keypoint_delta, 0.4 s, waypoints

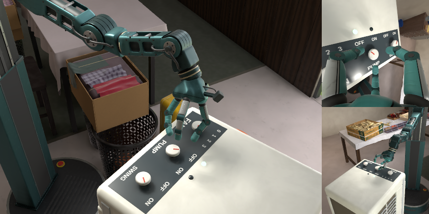R 67 696 680, -21 75 -62, -94 -33 -8, 61, tips 0 -39 153, 33 19 152, -34 20 153. Camera 1896, 1 66 75, 100 -2 0

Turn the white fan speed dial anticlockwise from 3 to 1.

R541509574515499499508496488t500499500i500500500m499500499
